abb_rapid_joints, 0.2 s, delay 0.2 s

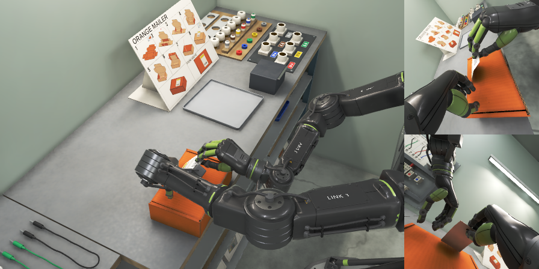R joints 58 -8 -93 74 -40 -83 98, 569 164 971, 88 5 -48, 47 3 88, 0, tips 16 42 123, 21 53 125, 4 52 125, -12 48 121, -27 50 109. L joints 89 40 -99 54 128 -62 -65, 609 264 931, -1 0 -100, -38 92 1, 26, tips 15 -27 124, 21 -67 125, 4 -68 125, -12 -68 122, -27 -70 109. Torso joints 424. Base. Camera 194 876 1797, 34 -66 -67, -89 -46 0
T_ROB_R: MoveAbsJ [58.4,-8.2,-93.4,74.0,-40.4,-82.7,98.3], vmax, fine, tool0;
T_ROB_R: g_MoveTo 0.0;
T_ROB_R: Set_thumb [15.6,41.8,123.3];
T_ROB_R: Set_index [21.4,52.5,124.8];
T_ROB_R: Set_middle [4.0,52.1,125.1];
T_ROB_R: Set_ring [-12.0,47.6,121.0];
T_ROB_R: Set_little [-27.2,49.7,109.4];
T_ROB_L: MoveAbsJ [88.5,40.4,-99.2,53.9,128.4,-62.1,-65.2], vmax, fine, tool0;
T_ROB_L: g_MoveTo 25.9;
T_ROB_L: Set_thumb [14.6,-26.5,124.3];
T_ROB_L: Set_index [20.8,-67.2,125.2];
T_ROB_L: Set_middle [4.1,-67.6,125.0];
T_ROB_L: Set_ring [-12.2,-67.5,121.6];
T_ROB_L: Set_little [-27.2,-69.7,109.2];
Set_torso [424.3];
Set_base [0.0,0.0,0.0];

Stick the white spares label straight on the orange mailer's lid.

T_ROB_R: MoveAbsJ [54.0,-8.2,-93.6,72.6,-44.9,-82.0,99.9], vmax, fine, tool0;
T_ROB_R: g_MoveTo 0.5;
T_ROB_R: Set_thumb [16.6,54.1,118.4];
T_ROB_R: Set_index [20.6,44.7,121.9];
T_ROB_R: Set_middle [4.6,47.1,122.7];
T_ROB_R: Set_ring [-11.8,47.2,120.2];
T_ROB_R: Set_little [-27.2,50.3,109.4];
T_ROB_L: MoveAbsJ [88.3,38.3,-99.1,55.0,127.2,-60.3,-62.3], vmax, fine, tool0;
T_ROB_L: g_MoveTo 26.1;
T_ROB_L: Set_thumb [14.6,-26.2,124.4];
T_ROB_L: Set_index [20.8,-67.4,125.2];
T_ROB_L: Set_middle [4.1,-67.6,124.8];
T_ROB_L: Set_ring [-12.2,-67.5,121.7];
T_ROB_L: Set_little [-27.3,-69.5,109.2];
Set_base [0.1,0.1,0.0];
